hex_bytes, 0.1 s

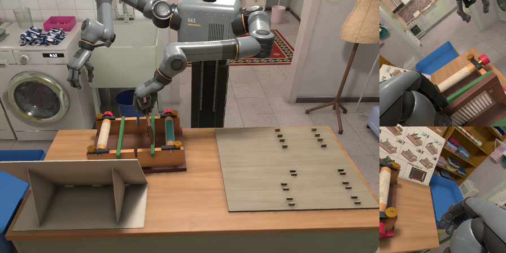R -437 619 1138, 0 100 0, -55 0 -84, 48, tips 16 14 123, 26 79 124, 6 79 124, -13 40 67. L -152 623 945, -1 100 -1, 98 1 20, 4, tips 17 -38 123, 25 -58 125, 6 -59 124, -14 -42 56. Base. Camera 839, 1 60 80, 100 -1 0

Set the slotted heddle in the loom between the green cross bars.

80080080080080080080380080080080080080080080080080080080083F75A8588037F7864FFF800800800800800800800800800800800800800800800
